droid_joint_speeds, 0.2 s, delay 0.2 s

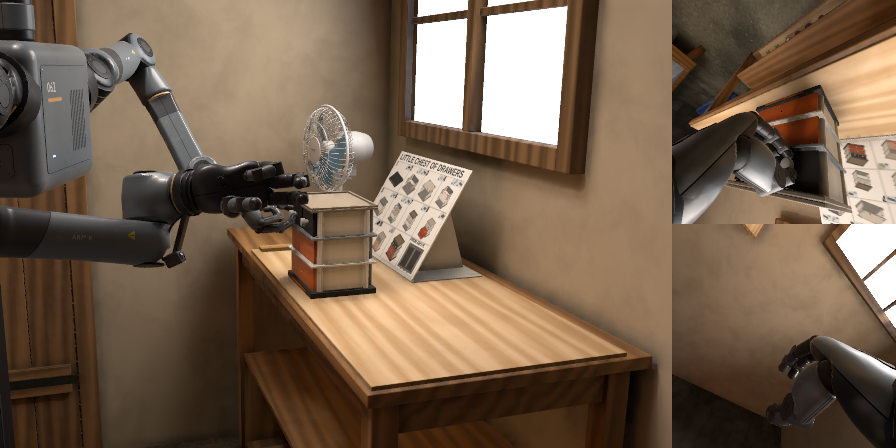R joints -1 73 -33 128 -52 -72 21, 518 -356 1098, 52 -85 12, 83 53 15, 50, tips 17 14 124, 27 80 125, 6 80 125, -13 40 67. L joints 42 105 -97 121 -56 -32 8, 489 398 922, 95 32 0, -17 51 84, 10, tips 17 -30 124, 25 -59 125, 6 -56 125, -14 -42 57. Torso joints 675. Base. Camera 590 -1274 1262, 1 98 -21, 100 0 1

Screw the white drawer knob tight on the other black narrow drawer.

[0.00, 0.00, 0.00, 0.00, 0.00, 0.00, 0.00, 0.48, 0.000, 0.000, 0.000, 0.000, 0.000, 0.000, 0.000, 0.000, 0.000, 0.000, 0.000, 0.000, 0.59, -0.43, -0.54, 0.31, 1.40, -1.33, -2.37, 1.00, 0.000, 0.000, 0.000, 0.000, 0.000, 0.000, 0.000, 0.000, 0.000, 0.000, 0.000, 0.000, 0.000, 0.000, 0.000, 0.00]
